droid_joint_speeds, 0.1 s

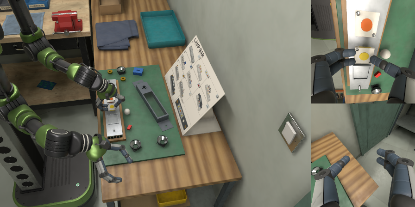R joints 52 -14 125 54 -75 56, 442 -496 207, 65 -50 -57, -60 -80 0, 64, tips 0 -41 146, 12 40 147, -12 40 147. L joints -50 1 99 -35 -71 -127, 424 -77 56, 9 0 -100, 100 0 9, 29, tips 0 23 127, 12 -23 130, -12 -23 130. Torso joints 702. Base. Camera 446 -962 1058, 14 65 -74, 98 -18 3

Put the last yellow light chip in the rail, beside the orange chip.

[0.00, 0.00, 0.00, 0.00, 0.00, 0.00, 0.49, 0.000, 0.000, 0.000, 0.000, 0.000, 0.000, 0.000, 0.000, 0.000, 0.00, 0.02, -0.10, -0.02, 0.07, 0.05, 0.89, 0.000, 0.000, 0.000, 0.000, 0.000, 0.000, 0.000, 0.000, 0.000, 0.000, 0.000, 0.000, 0.00]
